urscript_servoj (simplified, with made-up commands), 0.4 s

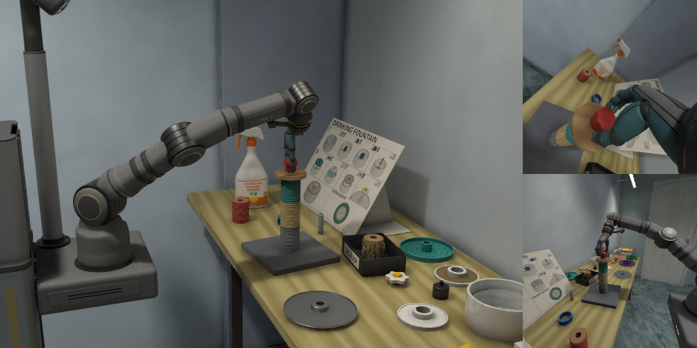R joints 36 52 65 42 -12 91 -69, 561 -5 277, 0 0 -100, 24 97 0, 46, tips 12 10 104, 18 69 105, 4 68 105. Torso joints 512. Base. Camera -48 -1522 722, 31 91 -28, 94 -33 0
servoj([0.6267, 0.8999, 1.1286, 0.7348, -0.2013, 1.5908, -1.1989])
rq_move(109)
set_thumb([0.012, 0.010, 0.104])
set_index([0.018, 0.069, 0.105])
set_middle([0.004, 0.068, 0.105])
set_torso([0.512])
set_base([0.000, 0.000, 0.0000])

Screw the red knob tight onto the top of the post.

servoj([0.7384, 0.8133, 1.1335, 0.9220, -0.1644, 1.4285, -1.0770])
rq_move(195)
set_thumb([0.013, 0.017, 0.104])
set_index([0.018, 0.060, 0.105])
set_middle([0.004, 0.060, 0.105])
set_base([0.000, 0.000, -0.0004])
